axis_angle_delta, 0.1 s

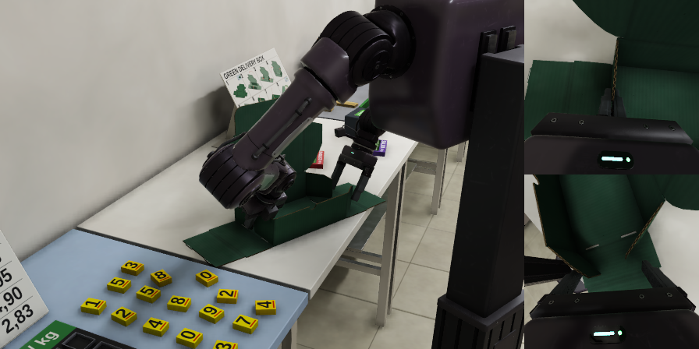R 438 -163 38, 0 50 -87, 96 -23 -13, 110. L 469 143 27, 53 -2 -85, -3 -100 0, 2. Base. Camera -627 982 783, 71 -57 -41, -62 -78 0

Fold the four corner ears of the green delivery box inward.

right position: 0.7 5.2 0.0; rotation: -0.25 -0.46 0.85 4.9
left position: -0.1 0.0 -0.6; rotation: -0.43 0.74 -0.51 0.4; gripper: 0.0
base: 0.0 0.0 0.0
